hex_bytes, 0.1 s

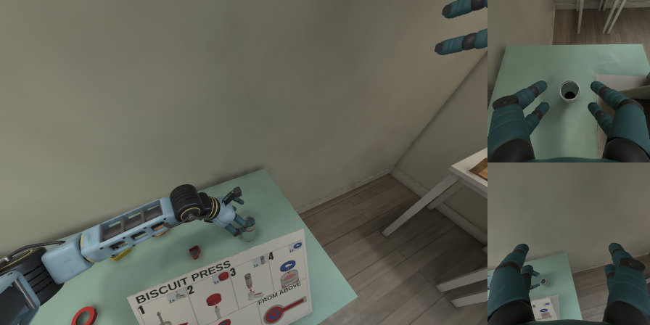R 298 48 268, -24 50 83, 97 9 22, 112, tips 19 -66 131, 19 66 131, -19 66 131, -19 -66 131. L -7 551 309, 58 76 29, 41 3 -91, 62, tips 18 39 131, 19 -39 131, -19 -39 131, -19 39 131. Base. Head 0 45. Camera 732, 0 71 71, 100 0 0

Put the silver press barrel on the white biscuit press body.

8008008008008008000008008008008008008008008008008008008008047FB8247F879C7FD727800800800800800800800800800800800800800800800800800
